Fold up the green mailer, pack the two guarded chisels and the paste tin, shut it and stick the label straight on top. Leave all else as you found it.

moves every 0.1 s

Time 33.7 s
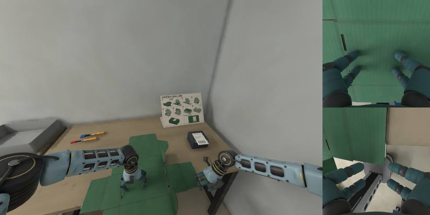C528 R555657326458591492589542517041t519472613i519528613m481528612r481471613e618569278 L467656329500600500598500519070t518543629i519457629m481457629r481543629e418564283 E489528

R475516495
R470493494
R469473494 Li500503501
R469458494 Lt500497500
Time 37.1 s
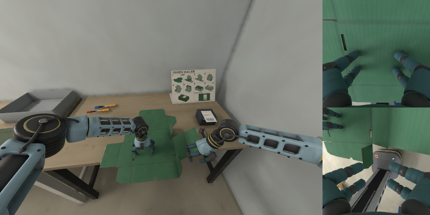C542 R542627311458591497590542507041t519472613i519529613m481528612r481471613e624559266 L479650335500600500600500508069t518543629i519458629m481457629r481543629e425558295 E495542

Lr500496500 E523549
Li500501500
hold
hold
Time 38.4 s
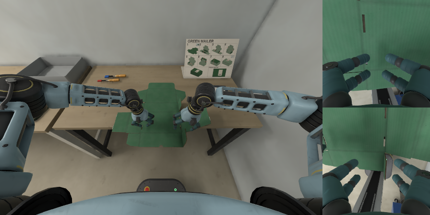C552 R528622318484599499599516500069t519457629i519543629m481543628r481457629e609555285 L476640327516599501599484500030t519525616i519479616m481479616r481521615e412550295 E500552

R454522547501500484500m500500501 L444494448499500478500i500492495m500492495r500508495
R460530548501500487500 L447497449499500478500t499501497i500496497m500496497r500504497
R471541544501500490500 L456506457499501482500
R482549536 L467515467500500486500t500499499
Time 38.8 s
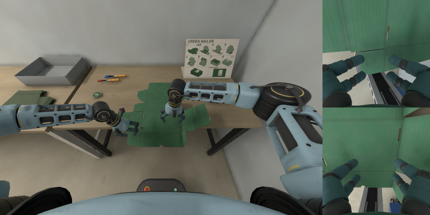C552 R517632333499600499600501500070t519457629i519543629m481543629r481457629e586558300 L460640312538593500593462500040t518528612i519472612m481472613r481528612e388552274 E500552

R493548524 L481515479
R500540514 L491510489
R503532506
R503526502 L500501498
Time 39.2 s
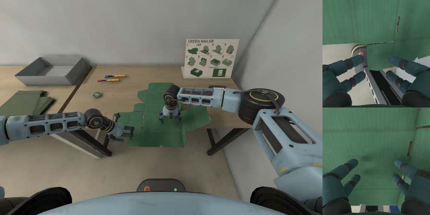C552 R515645338500600499600500499070t519457629i519543629m481543629r481457629e578565301 L457644309542591501591458500040t519528612i519472612m481472612r481528612e383554266 E500552

R501518500501500500500
R501510499
hold
hold
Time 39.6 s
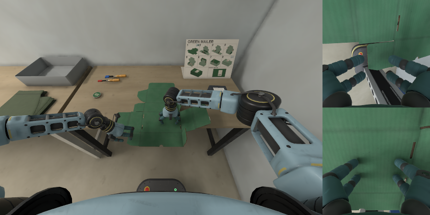C552 R515647339500600500600500499070t519458629i519543629m481544629r481458629e577566302 L457644309542591501591458500040t519528612i519472612m481472612r481528612e383554267 E500552

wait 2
Rt500499500r500499500 L501500501
Rm500498500 L501500502
Ri500499500
L501500501
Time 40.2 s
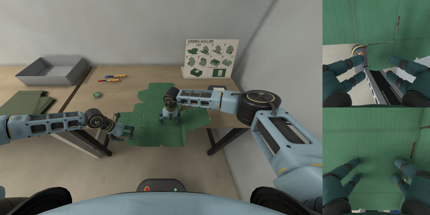C552 R515647339500600500600500499070t519457629i519543629m481544629r481457629e577566302 L457644310542591501591458500040t519528612i519472612m481472612r481528612e383554268 E500552

Rm500498501r500499501
Ri500499501
hold
L501501500
Ri500498501 L501512500
L502525500
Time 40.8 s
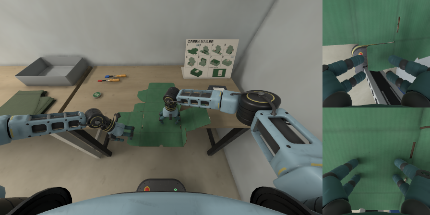C552 R515647339500600500600500499070t519457629i519543629m481543629r481457629e577566302 L457645310542591501591458500040t519528612i519472612m481472612r481528612e384555268 E500552

Rm500498501 L508528499
L518522499
L524507499500500502500
Ri500498500m500497500 L527494500500500506500
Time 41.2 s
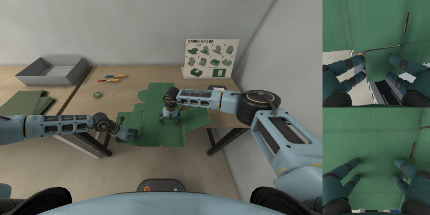C552 R515646339500600500600500499070t519457629i519543629m481543629r481457629e577566302 L461652310542591500591458500040t519528612i519472612m481472612r481528612e387558274 E500552

L526480500500500511500
Rt500499500 L524469500500500516500
L527465500500500515500
L532466500500500511500
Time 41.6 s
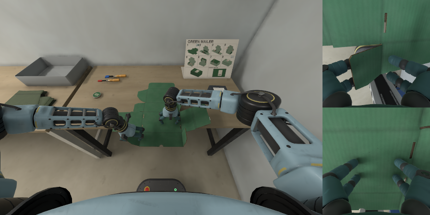C552 R515647339500600500600500499070t519457629i519543629m481543629r481457629e577566302 L469645310529596500596471500040t519528612i519472612m481472612r481528612e393554281 E500552

L539475500
L543485500
Rt500499501 L545498499
L545509499
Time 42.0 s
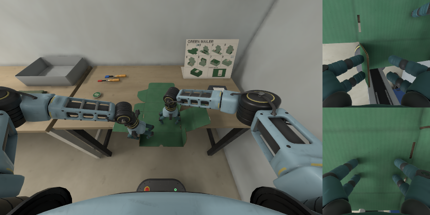C552 R515647339500600500600500499070t519457629i519543629m481543629r481457629e577566302 L481639310524597500597476500040t519528612i519472613m481472613r481528612e402552290 E500552

L539520499
L530525499
R501507499 L519522500
L509513500
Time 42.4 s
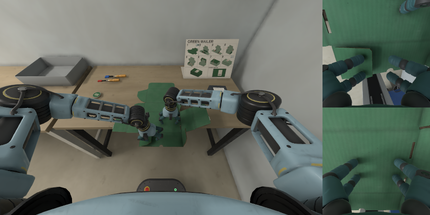C552 R515646339500600500600500499070t519457629i519543629m481543629r481457629e577566301 L491645310524597500597476500040t519528612i519472612m481472612r481528612e412557296 E500552

L496493500
Rr500500501 L483474500
L470460500e467474482
Rt500500499 L461455500
